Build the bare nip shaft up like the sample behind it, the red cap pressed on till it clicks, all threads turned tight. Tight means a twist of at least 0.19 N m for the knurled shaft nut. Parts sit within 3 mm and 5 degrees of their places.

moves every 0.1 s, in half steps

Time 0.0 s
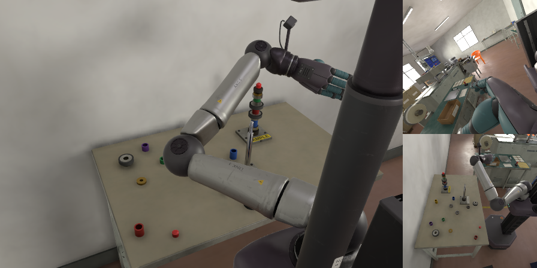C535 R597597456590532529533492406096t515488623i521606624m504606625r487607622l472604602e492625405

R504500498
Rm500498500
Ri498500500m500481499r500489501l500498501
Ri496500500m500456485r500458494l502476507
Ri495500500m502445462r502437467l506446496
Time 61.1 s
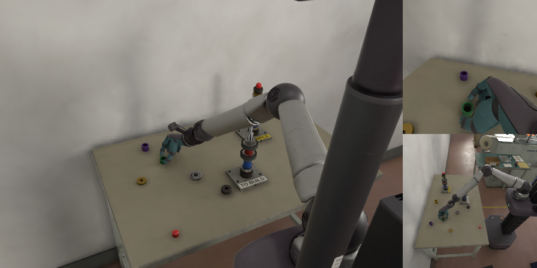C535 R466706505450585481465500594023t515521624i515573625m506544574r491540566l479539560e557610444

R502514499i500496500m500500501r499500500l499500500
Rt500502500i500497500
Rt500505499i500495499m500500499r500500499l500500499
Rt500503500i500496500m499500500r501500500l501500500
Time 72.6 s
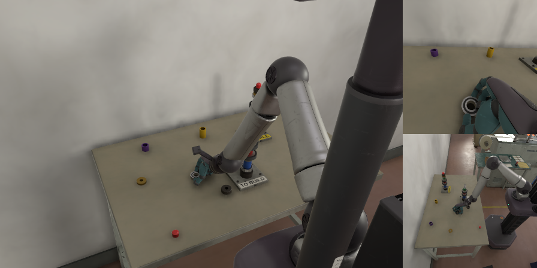C535 R496712484450587501503500600022t517521606i517572608m506544568r490540561l479539555e553588435

R505422497500504500500m500500497r500501497l500500498
R515398493500506500500
R524378491500512500500m500500497r500501498l500501498
R534366487500514500500
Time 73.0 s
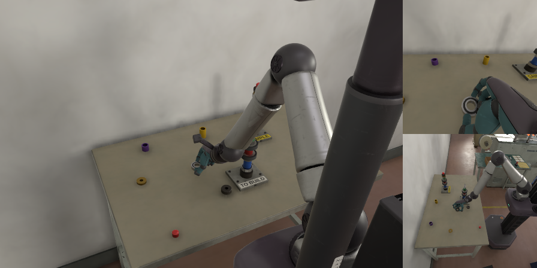C535 R498698483450587503506500600022t517521607i517572608m506544565r490541558l479539553e554576427

R542358485500516500500
R548358485500516500500m500501499r499501499l500501499
R554358484500516500500
R561362485500518500500
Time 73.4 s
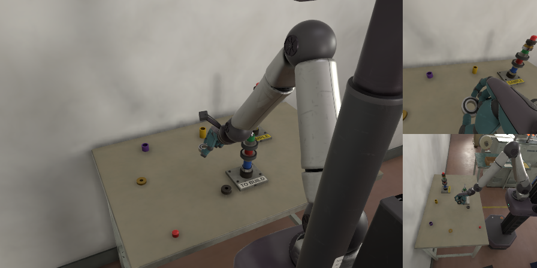C535 R505676482451587507515500599023t517521607i517572608m506545563r490542556l478541551e556559410

R571368483500518500500r500502499l500501500
R584380481500518500500
R602394482500518500500
R616414489500518500500
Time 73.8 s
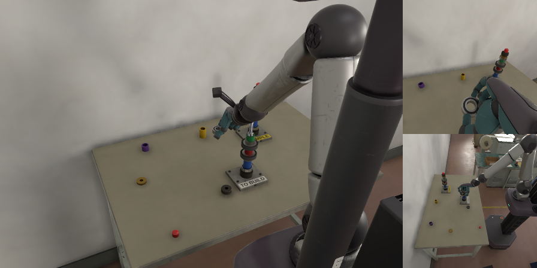C535 R517656479452587512525500597023t517521607i517572608m506545563r490543556l478542551e560547390

R626436502500518500500
R620462517500516500500
R605486531500514500500
R578502537500512500500
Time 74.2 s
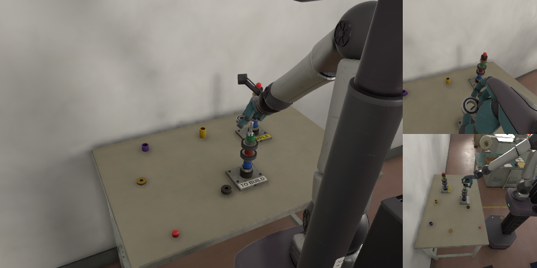C535 R536648481453587517534500594023t517521607i517572608m506545563r490543556l478542551e568545383

R553508533
R530508522500506500500
R516506510
R508502503
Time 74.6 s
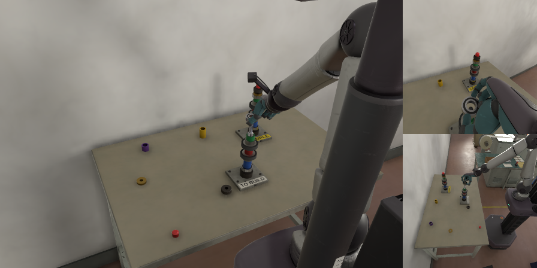C535 R542649486454587518537500593023t517521607i517572608m506545563r490543556l478542551e571546386

hold
hold
hold
R501508497
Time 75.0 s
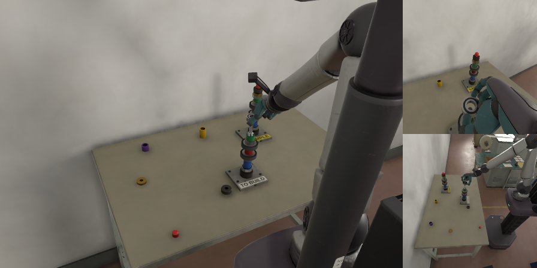C535 R543650486454587519538500593023t517521607i517572608m506545563r490543556l478542551e571546386

R500520496
R500538496
R501550497
R501556497
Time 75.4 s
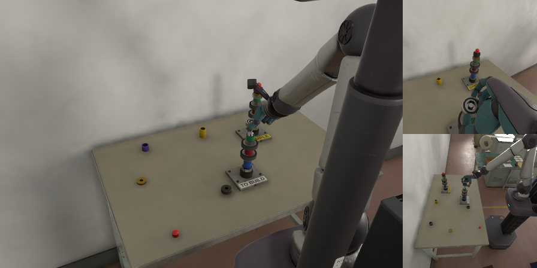C535 R543655485454587519538500593023t517521607i517572608m506545563r490543556l478542551e572547390

R501552497
R501540497
R501528497t499506499i501493498
Rt500502499i501498499
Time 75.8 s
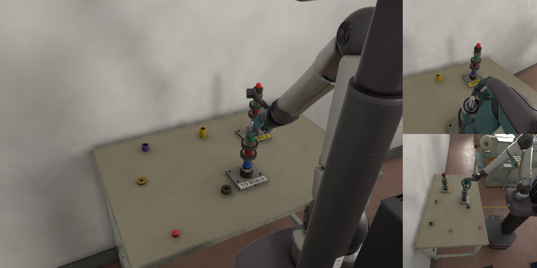C535 R543662485454587519538500593023t516521607i517572608m506545563r490543556l478542551e574550396

Rt500499500i500501500
R502500499t498497500i499503500
Rt499495501i499505500
Rt498494501i499506499m500499505r500498504l501498502
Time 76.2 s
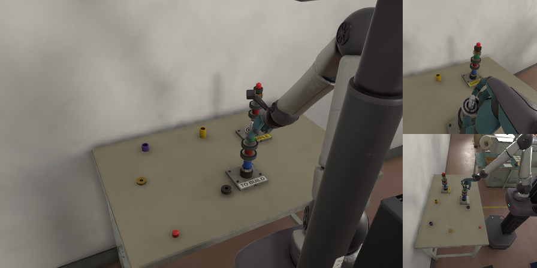C535 R543663485454587519538500593029t515517607i516576608m506545563r490543556l478542551e575550397

Rt501497500i500504499m500499506l500499503
R501498497t501500500i500501500m500500506r500498507l501498506
Rm500500506r500500504
Rm500500505r500500502l500500502
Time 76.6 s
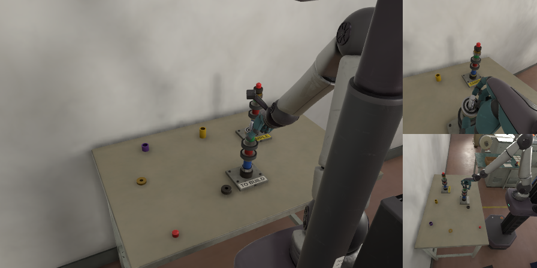C535 R543663485454587519538500593031t516515607i516579608m506544570r490541562l478539557e575550397

Rm500499504r500500502l500500502
R501498497
Rm500500501r500500502
Rr500500502l501500501
hold
Rr500499501
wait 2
R514492492
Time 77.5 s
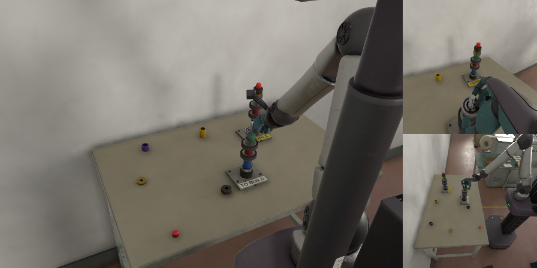C535 R543663485454587519538500593030t516516607i516579608m506544574r490540566l479539559e575550397

R529484487
R547474478
R555466475500498500500i500499500
R533464481500496500500
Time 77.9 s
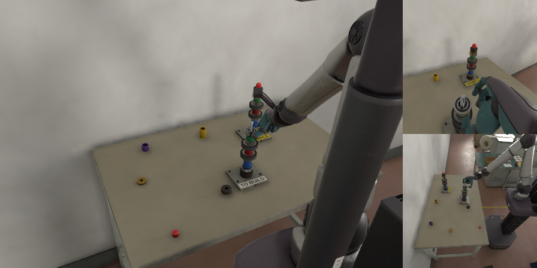C535 R548660483454587519538500593030t516516607i516578608m506544574r490540566l479539559e579549392

R498464492501492497500
R450460505500486496500
R412454514501480493500
R384450516500474491500
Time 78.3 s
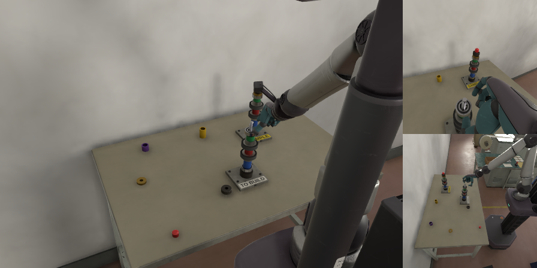C535 R544654483455588516532499595030t516516607i516578608m506544574r490540566l479539559e577547388

R368452514501472488500
R359466510501470488500
R355484505501468488500
R360514496501468488500
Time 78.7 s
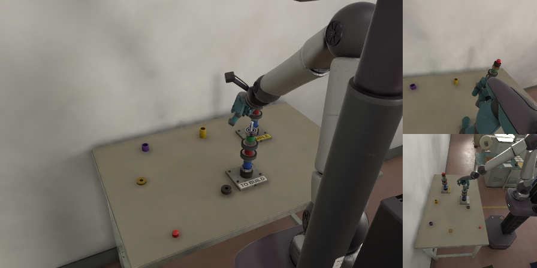C535 R523648485458590509516497599030t516516607i516578608m506544574r490540566l479539559e564546388

R365540489501468488500
R375568482501470488500
R383582481502472490500
R388592481500472491500
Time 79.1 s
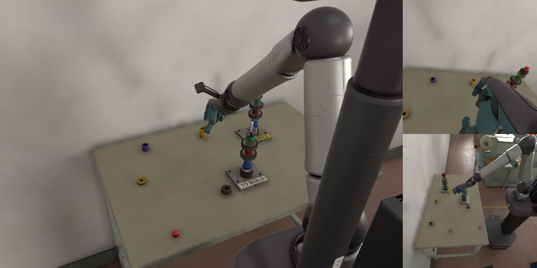C535 R502657483463593503499497600030t516516607i516578608m506544574r490540566l479539559e553551396

R391596482500472491500
R393598483500472491500
R393600483502474490500
R392600486502474490500
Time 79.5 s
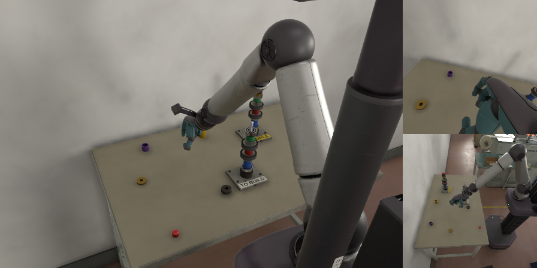C535 R487670481467595498485497599030t516516607i516578608m506544574r490540566l479539559e540559405

R392600486502474490500
R393600487502472490500
R395600487500472491500
R396598488500474491500
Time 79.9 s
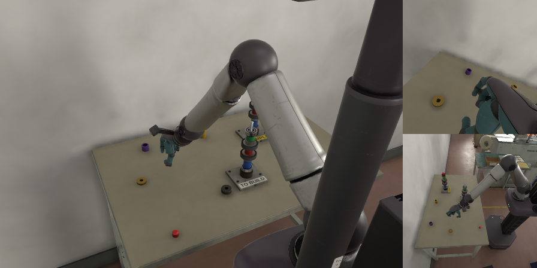C535 R467689478475596494468498595030t516516607i516578608m506544574r490540566l479539559e526572412

R400594489500476491500
R412582490501478493500
R425568490502482495500
R447548494501486497500
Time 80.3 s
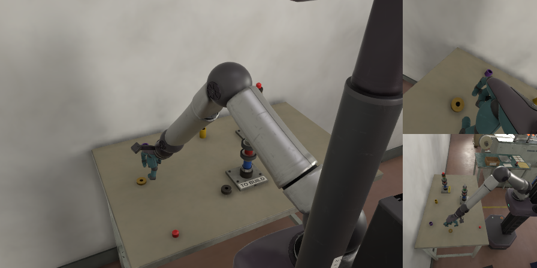C535 R453703477480598490457500590030t516516607i516578608m506544574r490540566l479539559e516585416

R465532496501490497500
R481516498
hold
R499502498
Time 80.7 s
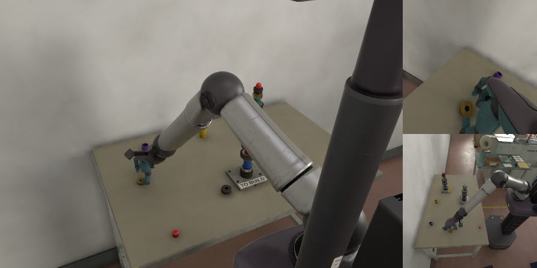C535 R448707476482598490453500588030t516516607i516578608m506544574r490540566l479539559e513590417

hold
hold
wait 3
R504498500
hold
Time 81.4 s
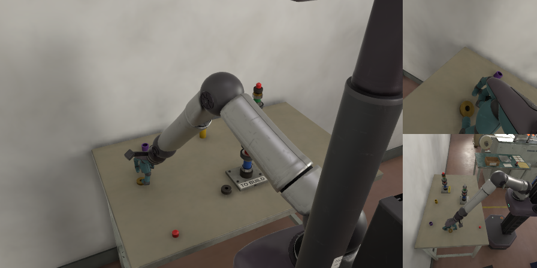C535 R448707477482598490453500588030t516516607i516578608m506544574r490540566l479539559e513590417

hold
hold
hold
R502512499
R502524499
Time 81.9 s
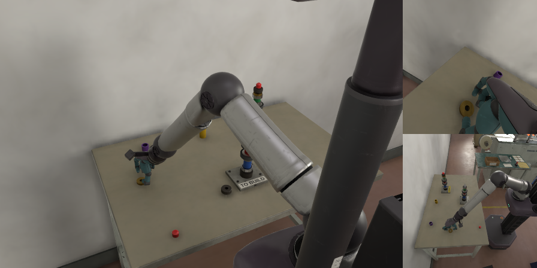C535 R448708477482598490453500588030t516516607i516578608m506544574r490540566l479539559e513591417

R502534499
R502530499t500504499i501494500
R502522499t501511499i501488500
R502512499i501488500
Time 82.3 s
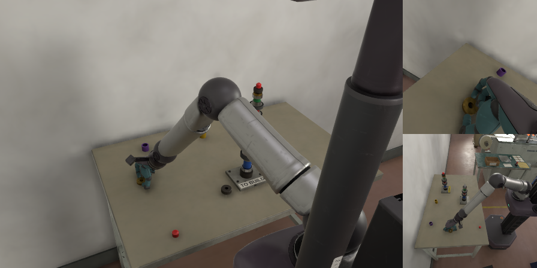C535 R448713477482598490453500588023t516520607i517572608m506544574r490540566l479539559e512594418

Rt501510500i501495500
Rt500499500i500499499
Rt499498499i501497498m500500499r500500499l500500499
Rt499500498i501493497m500500497r500500497l500500497
